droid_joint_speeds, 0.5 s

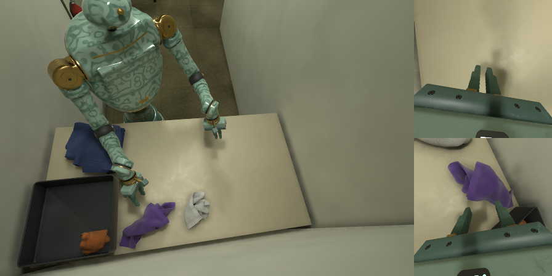R joints 24 3 6 100 29 -106 -13, 551 -321 154, 52 -16 -84, 50 -74 45, 53. L joints 38 14 -27 95 55 -120 20, 561 182 179, 43 4 -90, -67 -65 -35, 13. Torso joints 410. Base. Camera 807 -260 1186, -25 35 -90, 67 74 10

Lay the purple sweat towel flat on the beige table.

[-0.21, 0.34, -0.22, -0.05, 0.12, 0.56, -0.58, 0.52, 0.00, 0.00, 0.00, 0.00, 0.00, 0.00, 0.00, 0.88, 0.000, 0.000, 0.000, 0.000]
